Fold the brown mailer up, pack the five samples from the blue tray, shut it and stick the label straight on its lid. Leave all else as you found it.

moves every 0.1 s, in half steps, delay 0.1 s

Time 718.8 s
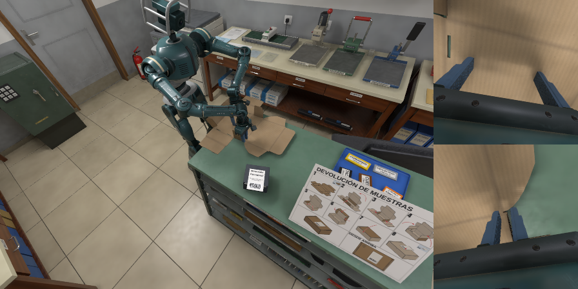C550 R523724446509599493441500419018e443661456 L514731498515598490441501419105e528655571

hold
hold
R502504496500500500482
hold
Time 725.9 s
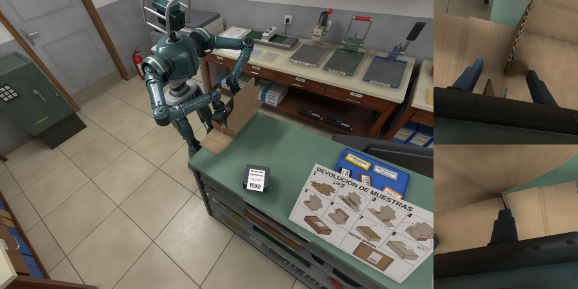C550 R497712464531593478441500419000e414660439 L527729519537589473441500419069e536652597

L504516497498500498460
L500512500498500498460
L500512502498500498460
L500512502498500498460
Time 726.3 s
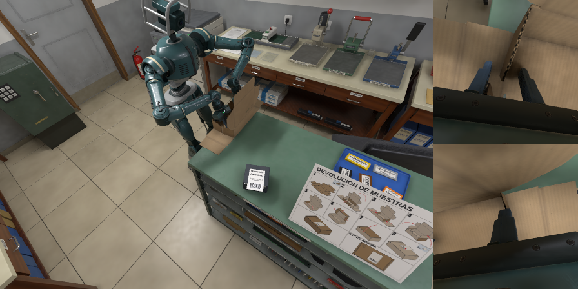C550 R497712464531593478441501419000e414660439 L528729519537589473441500419034e536652597

L498514504498500498462
L498514504
hold
hold
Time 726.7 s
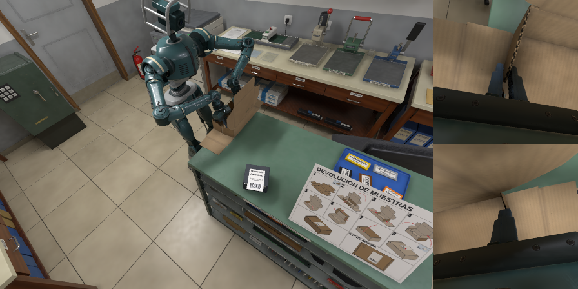C550 R497712464531593478441501419000e414660439 L527729519538589474442501419004e536652596

hold
hold
hold
hold
R477486493503502492514
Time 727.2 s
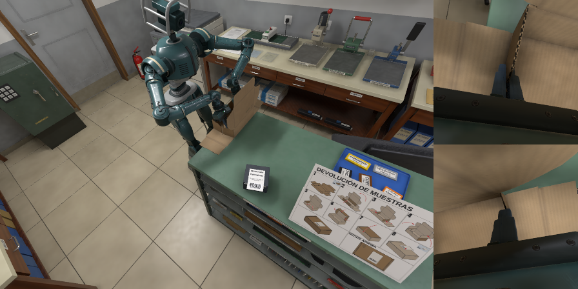C550 R497712464531593478441501419000e414660439 L527729518538589474442501419002e536652596

R451466490508504483519
R431474492511504473500
R420500494512506469521
R414516496512506469500
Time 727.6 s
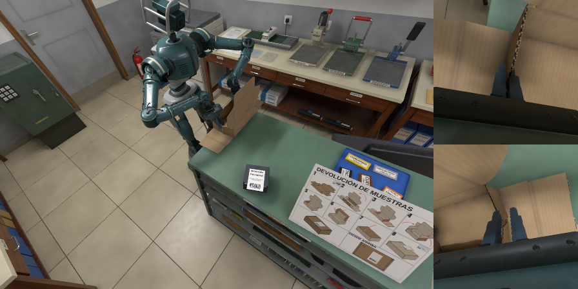C550 R483708462546587483440517422025e391659436 L527729518537589472441500419002e536652597

R414518498512504469513
R414516498512504469500
R414516496512506469503
R418518494512506469500
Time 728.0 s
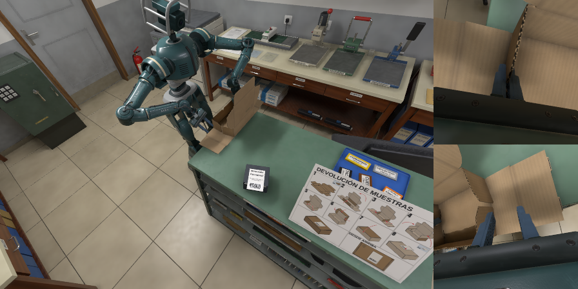C550 R464712461564576488443537426040e361652442 L527729518537589472441500419002e536652597

R424518495512504471500
R440520497509504477500
R460524495506502483500
R473524491506502485500
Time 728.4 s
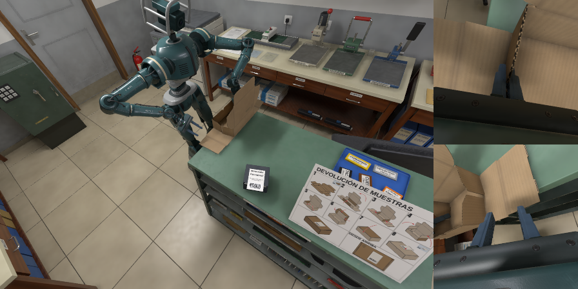C550 R450717460577563491450552431040e347641449 L527729518537589472441500419002e536652597

R475524489506502487500
R477522491505502489500e484504512 Le498508502
R488514497
hold
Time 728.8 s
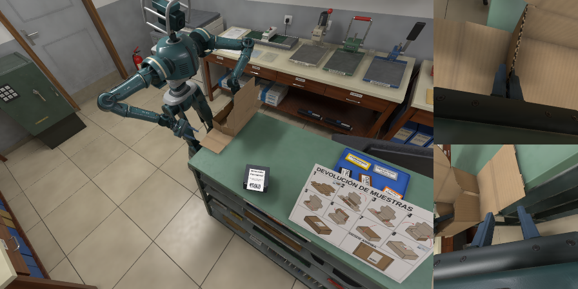C550 R446720458581558492453558434040e344641451 L527729518537589473441500419002e536652597

R500502502
hold
R502510496
R509538491
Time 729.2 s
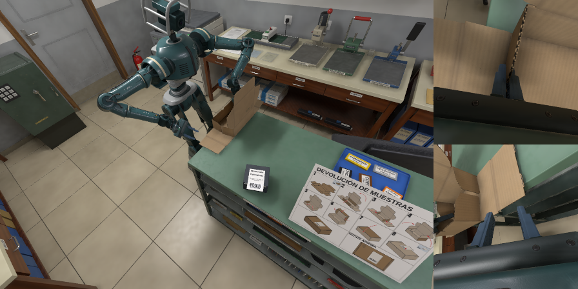C550 R446721458581558492452558434040e345641450 L527729518537589472441500419002e536652597

R511562489500502500500
R509572493500504500500
R507570495
R515562490
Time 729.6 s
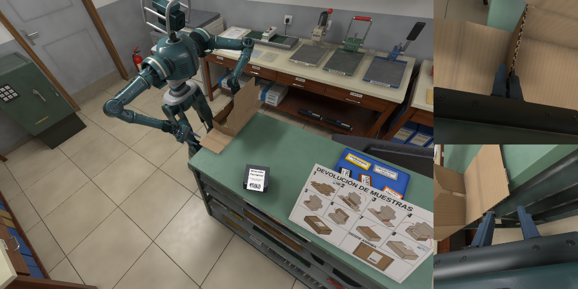C550 R448735456581558491451558434040e354649445 L527729518537589473441500419002e536652597

R528546481
R544524469
R546498467
R528470481
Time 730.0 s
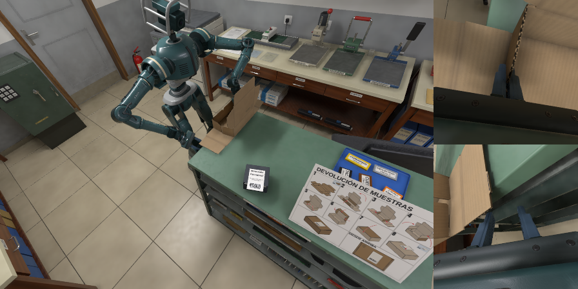C550 R457740451581558491451558434040e361655442 L527729519537589473442500419002e536652597

R509450495
R502442498
R506442501
R515446508
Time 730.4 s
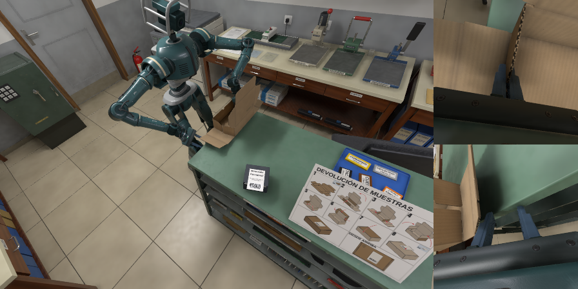C550 R457730451581558491451557434040e356650443 L527729519537588471442498419002e536653598

R523446511
R527448513
R529450514502500498500
R534454516504500497500
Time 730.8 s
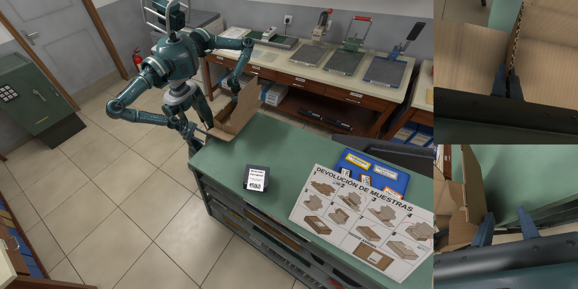C550 R463718454581558491451558435040e355647444 L527729519538588470442497419003e536653598

R542460515507500495500
R548464516509498495500
R551470514510498497500e539496481 L498520504506504501500
R553474513512496497500
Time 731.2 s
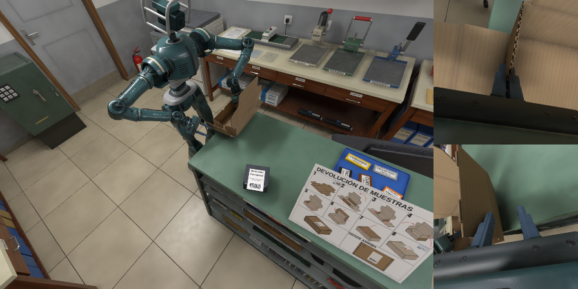C550 R471711457583556495454563438040e361647441 L527729519539588472443499418002e536653597

R555478513512494497500
R554488519512494499500
R556492519512494501500
R556498521512492503500
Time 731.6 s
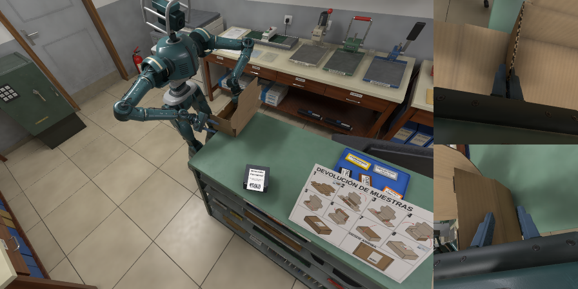C550 R484707461583556505457569442040e371646437 L527729519539588472443500418002e536653597

R556502523507490507500
R551510524500490514500
R544518521494490519500e588460489 L499518506e500506504
R534522516487492525500e589454495 Le500502502
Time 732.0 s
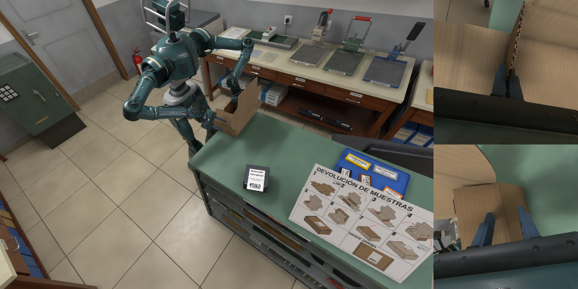C550 R492709465577563510455566439040e387641434 L528729519540588473443500418002e536653597

R527524511480494528500e586462502
R519526508476496529500e576476505 L496518501
R514526504474496529497e569486508
R510526501474498529500e567484510
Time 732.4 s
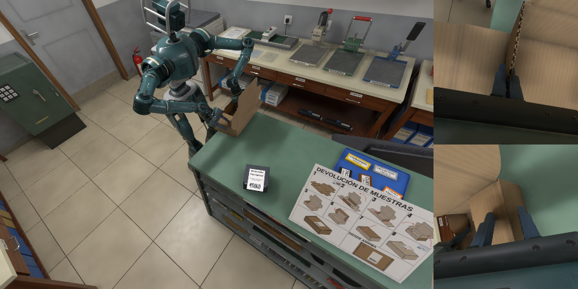C550 R497712468563577502447545428037e403634435 L528729519540588474443501418002e536652596

R504528497473500527496e567490514
R502528496471500527500e565492516
R501534494471500527493e564500518
R499540494471500525500e564512520
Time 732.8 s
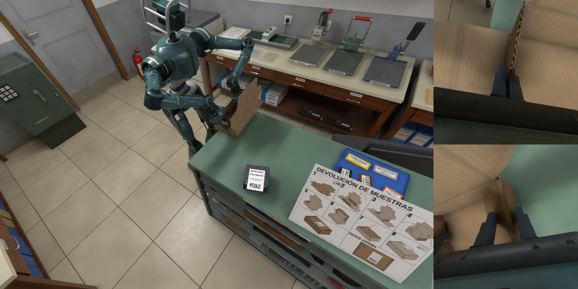C550 R498718467546587483441516421027e417632438 L528729519540588473443501418002e536652596

R495536493471500525500e556518519
R491524493471502525500
R489510493469502522506
R487502490469502522500
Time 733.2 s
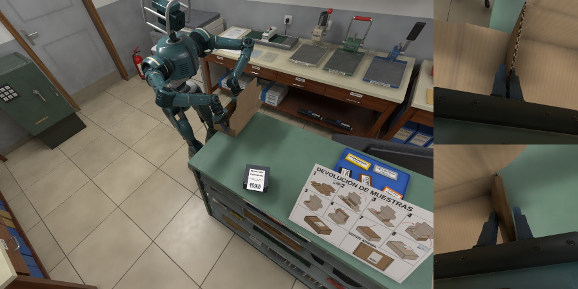C550 R496721467532588464441489420033e429634443 L528729519539588473442501418002e536652596

R485504488469500524506
R485504488469502524500
R485506488473502521463e544496532
R490508487484502512500
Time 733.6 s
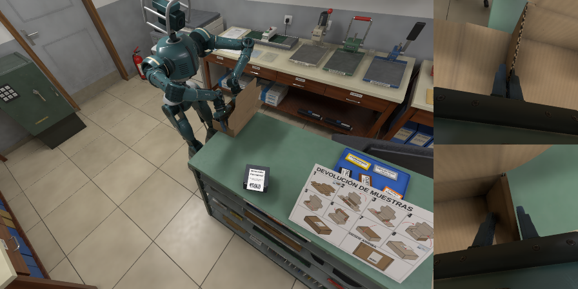C550 R495720467522583449444468424037e439632450 L527729519539588472442500419002e536652596

R490510485493502507500
hold
hold
R497516496502502502500
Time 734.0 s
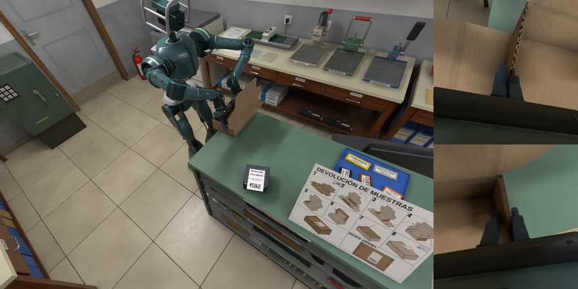C550 R494720466522583449444467424020e438631450 L527729519539588472442500419002e536652596

R499516496508504497500
R498516498513504494500
R498516498515502492500
R498516498515502492500
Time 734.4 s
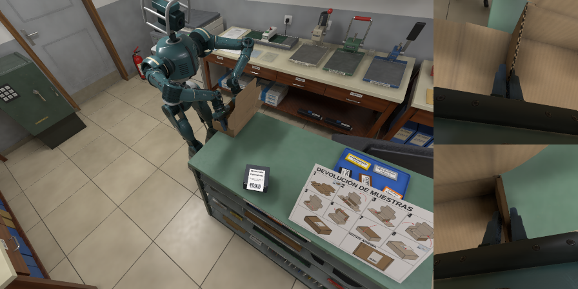C550 R494720466529587459442482420014e432632445 L527729519539588472442500419002e536652596

R500516498513504492500
R500516498511504491500
R500516498509502493500e485508492
R500516498504502499500
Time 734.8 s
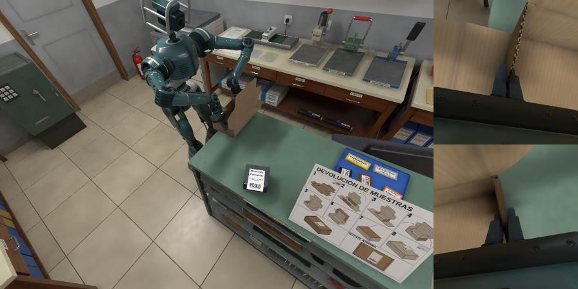C550 R494720467537588471442498419009e424633441 L527729519539588472441500419002e536652597

hold
hold
R496536501495502505509 L499518506500500502509
R493554505493500505500
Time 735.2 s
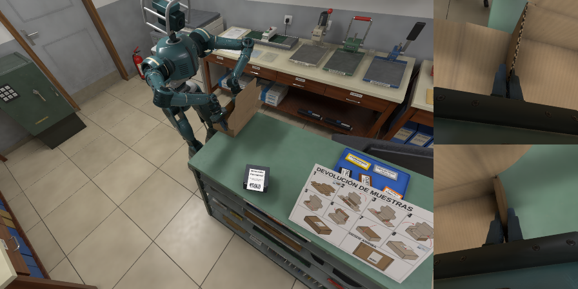C550 R494722467537588470441497419010e424634441 L527729519539588473442500419003e536652597

R493556505495498505509
R496548503498500504509 L500516504500500500537
R498536500
R500530500
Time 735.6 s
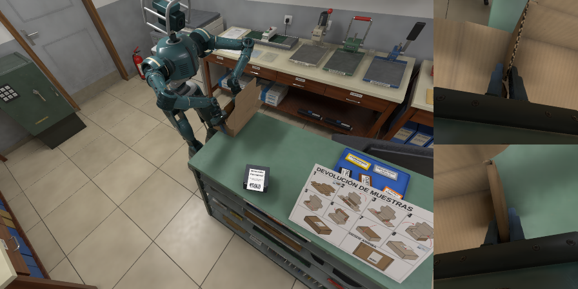C550 R494728468536588470442496419011e426638442 L527729519538589473442500419025e536652597

R500528500498500502500
Re504522500
hold
hold
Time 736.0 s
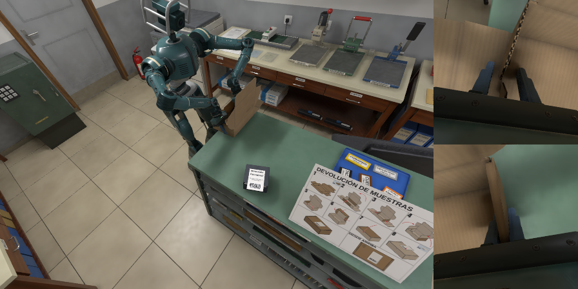C550 R493728468535589471442496418011e426639441 L527729519537589473442500419040e536652597

R500516498496500500490 L486476512
R500510498 L471440525498500498500
R500508498 L469416526490500499500e506462537
L474418531484498502500e504464553
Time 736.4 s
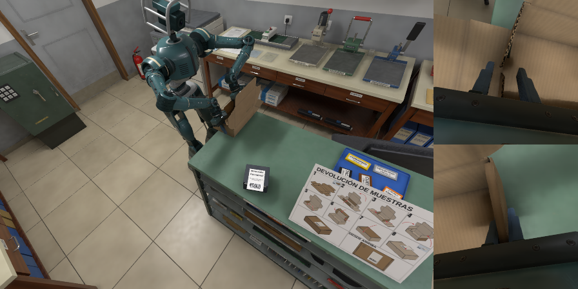C550 R494728468536589473442498418009e425639441 L522719523537588471442498419040e537648602

L498434546475496503500e499476595
R499508496492502501500 L520456565471496505500e486490633
L525482578469496506500e469502655
L518504583467496506500
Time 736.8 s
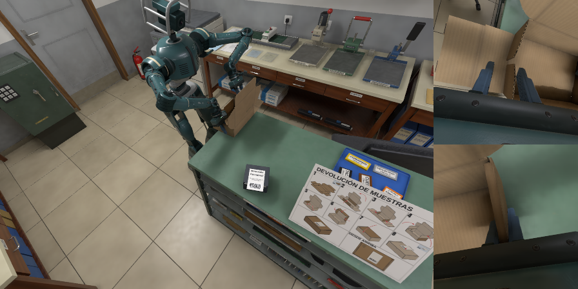C550 R494728468536589473442498418009e425639441 L524709536536582455444480419040e534645627

R499510496 L506520583467496506500
L498530584469496506500
L494534582469496506500
L493534578469496506500
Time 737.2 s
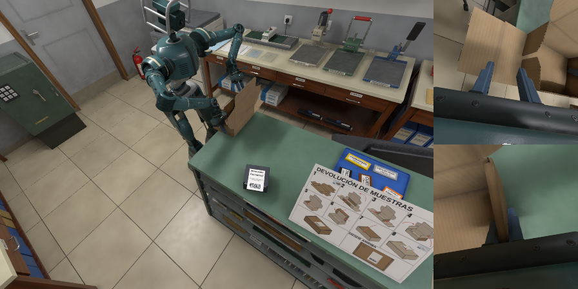C550 R494728468536589473442498418009e425639441 L524714554534570437448459425040e517647657

L496534564475496505500
L500536548479496504500
L501536538481498504500
L500530530487500504500
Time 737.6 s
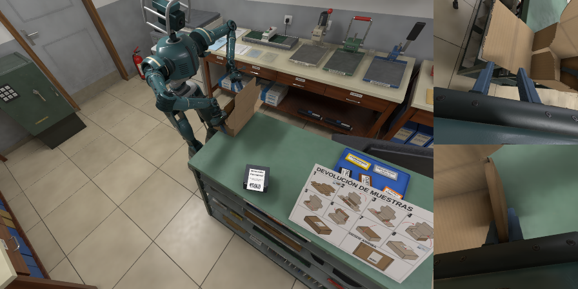C550 R494728468536589473442499418009e425639441 L523722566534559426452444433040e507645666

hold
L502504502
hold
hold
L504532499
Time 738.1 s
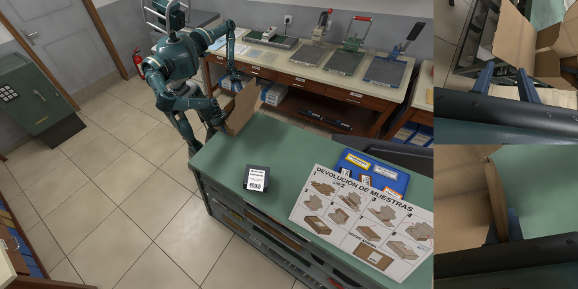C550 R494728468536589473442499418009e425639441 L523723567533558426452443434040e506644667

L506562499
L506576499500502500500
L504574499
L511568491
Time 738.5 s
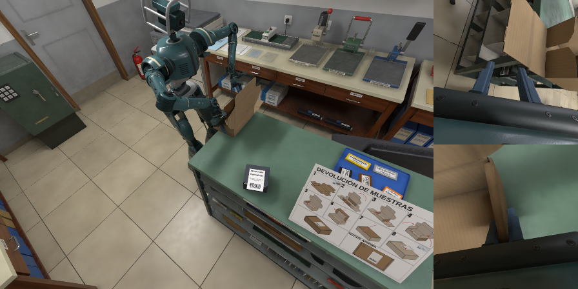C550 R494728468536589473442499418009e425639441 L524737567533558425451442434040e513651660

L522556483
L538532468
L547508461
L533476474
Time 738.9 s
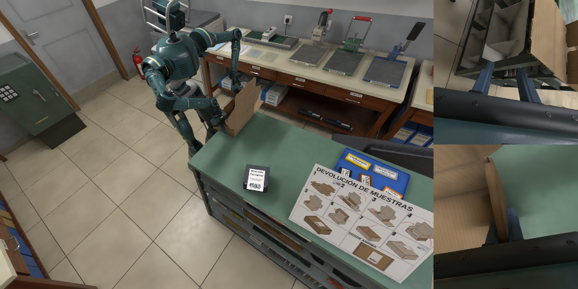C550 R494728468536589473442499418009e425639441 L531744561533558425451442435040e519657652

L513454494
L504442502
L502440500
L497442492
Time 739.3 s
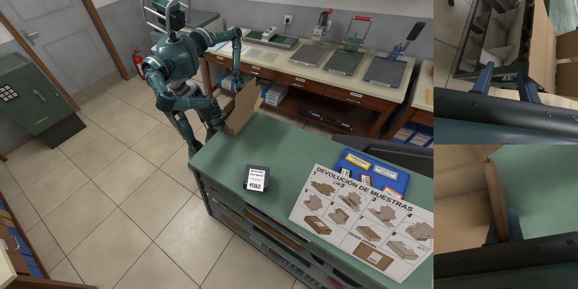C550 R494728468536589473442499418009e425639441 L533735560533558425451443434040e516651657

L490446485
L484448480
L485448476498500500500
L487450472496500501500
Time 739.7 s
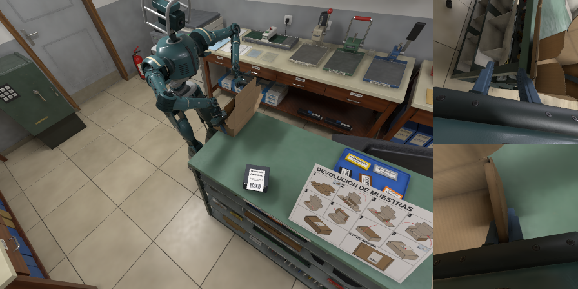C550 R494728468536589473442499419009e425639441 L531723557533558426452443434040e514648659

L490452465494502503500
L493456459493502505500
L496462453493502507500
L498468449495502509500
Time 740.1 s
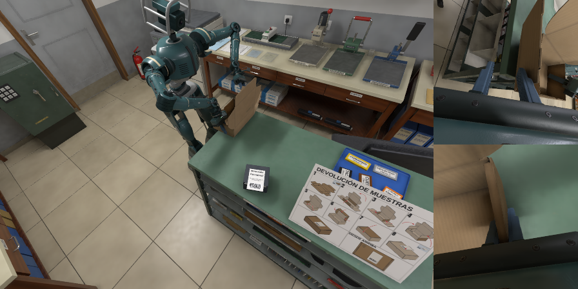C550 R494728468536589473442499419009e425639441 L528713548530556423453438437040e516647657

L501474446495504511500
L501480444495506511500
L499486441497508512500
L497490441499508512500
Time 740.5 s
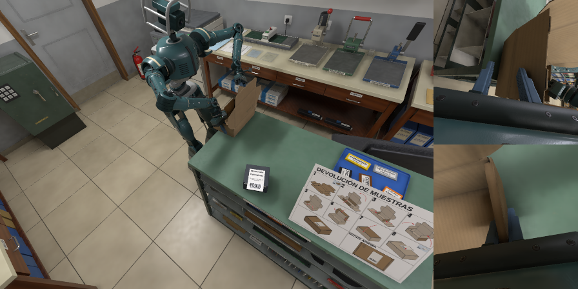C550 R494728468536589473442498419009e425639441 L528708536522555420456432441040e523647649

L493496441501508512500
L491506442507508509500e539482428
L490514446516510502500
L493520457525510495500
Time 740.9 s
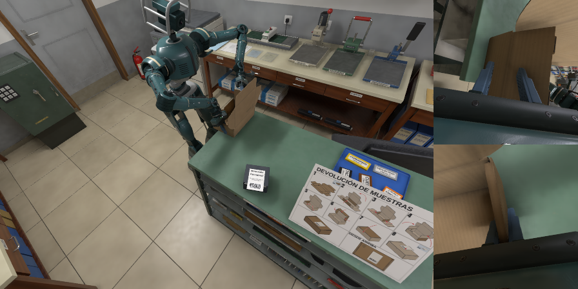C550 R494728468536589472442498419009e425639441 L526708526514559421457431441040e531643634

R498508498 L496524467531508490500
L501526478534504486500
L500526484534504484497e513474423
L501526490534502482500e509488429
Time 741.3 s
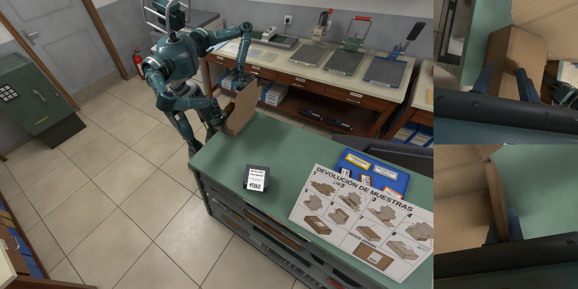C550 R493728468535589472441498420009e425639441 L525713519515576437447452430037e536634617

L503526494534502482497e506496434
L504528497533500480500e503492428
L504534502535500480491
L505540505535500478500
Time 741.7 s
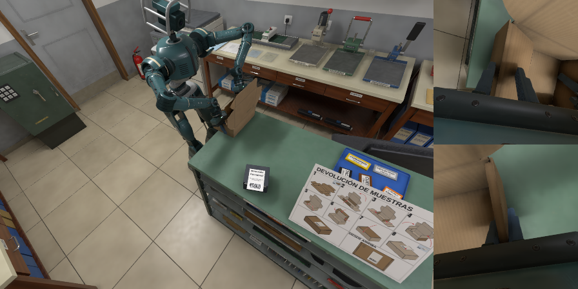C550 R493728468535589472441498420009e425639441 L525716518525585453442474423031e537632602

L505540505533500478500
L505530511531498478503e492510435
L504516515531498478506e491514444
L502508516533498478500e487508442
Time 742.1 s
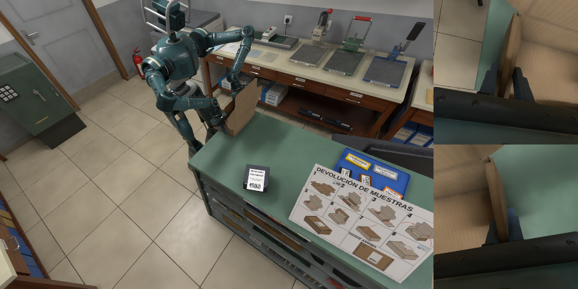C550 R494728468536589472441498419009e425639441 L526722519540588475440505420033e535633588

L502504516533498478503
L504506519533500476500
L506506519531500478500
L506508519522498487463
